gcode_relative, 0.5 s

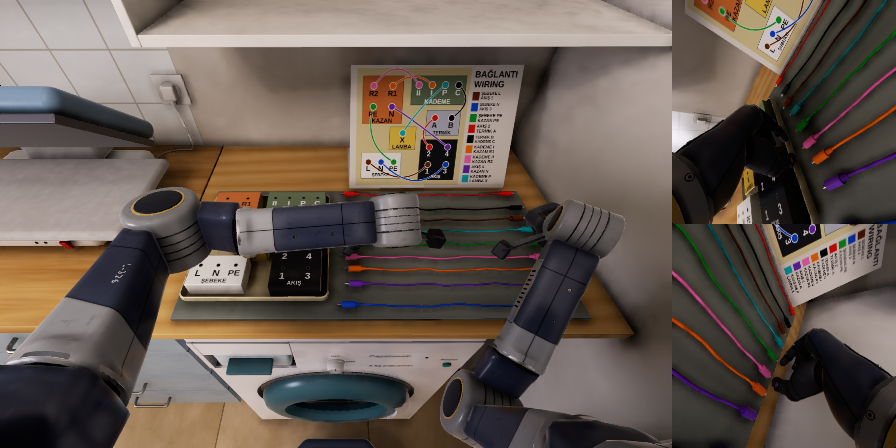R 499 -437 956, 0 -53 -85, 100 0 0, 11, tips 15 28 124, 15 65 125, 6 44 74, -10 40 66, -21 39 60. L 499 -16 957, 0 37 -93, -100 0 0, 11, tips 15 -28 125, 15 -65 125, 6 -44 74, -10 -40 66, -22 -39 60. Base. Head 0 48. Camera 113 -1 1455, 67 0 -75, 0 -100 0

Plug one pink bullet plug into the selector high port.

T1 G91 G1 X0.6 Y0.3 Z-7.4 A-4.7 B0.1 C0.5 S5.1
T1 M100 (thumb) 0.2 5.8 -1.6
T1 M100 (index) 0.7 -5.6 -1.6
T1 M100 (middle) 0.0 0.1 -1.0
T1 M100 (ring) 0.0 0.5 -1.0
T1 M100 (little) -0.2 0.0 -1.0
T2 G91 G1 X0.0 Y0.0 Z0.0 A0.0 B0.0 C0.0 S11.4
